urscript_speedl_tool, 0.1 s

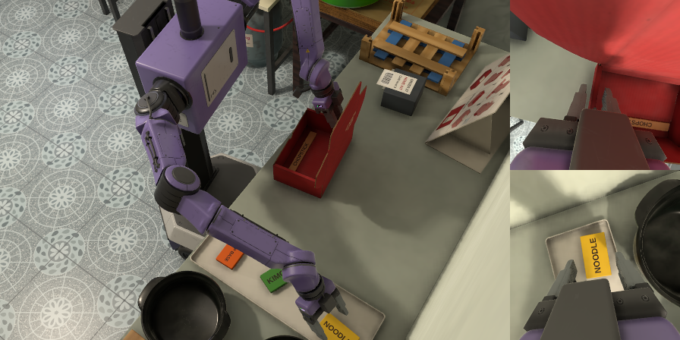R 115 1312 413, 39 85 -35, -68 0 -74, 74. L 184 1309 1057, 36 91 -19, -46 0 -89, 32. Base. Camera 1387, -5 83 56, 100 6 0

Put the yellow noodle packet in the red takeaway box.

speedl(in_tool([-0.028, 0.001, 0.073, -0.05, 0.01, 0.00]), a=5) # right
rq_move(62) # right
speedl(in_tool([0.000, 0.000, 0.000, 0.00, 0.00, 0.00]), a=5) # left
rq_move(169) # left
set_base([0.000, 0.000, 0.00])
